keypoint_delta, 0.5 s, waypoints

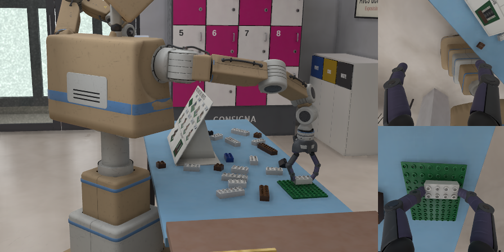R 423 593 1606, 0 100 1, 98 0 18, 56, tips 0 -36 146, 0 37 146. L -265 332 1961, 0 100 0, 80 0 -60, 126, tips 0 75 146, 0 -74 147. Base. Camera 629, 0 24 97, 100 -1 0

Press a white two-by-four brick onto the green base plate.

R500509500514501502486501497t500534488i500448477 L499500500 B500500500
